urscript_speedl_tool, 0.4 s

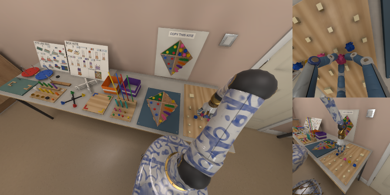R 447 701 357, 0 100 0, -41 0 91, 22, tips 0 -19 146, 16 9 146, -17 10 146. Base. Camera 1519, 0 80 60, 100 0 0

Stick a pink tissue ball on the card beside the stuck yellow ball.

speedl(in_tool([0.122, 0.211, -0.008, 0.00, 0.00, 0.00]), a=5)
rq_move(241)
set_thumb([0.000, 0.000, 0.000])
set_index([0.003, 0.000, 0.003])
set_middle([0.000, 0.000, 0.000])
set_base([0.000, 0.000, 0.000])
